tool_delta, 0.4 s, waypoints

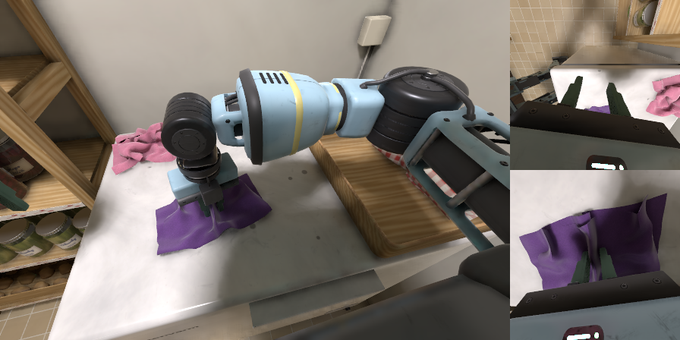R -89 380 236, 0 100 -1, 89 0 45, 19. L -356 262 140, 0 100 0, 0 0 100, 45. Base. Camera 394, 0 74 67, 100 0 0

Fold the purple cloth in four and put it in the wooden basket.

R500500505500501501495 L500500500 B500500500
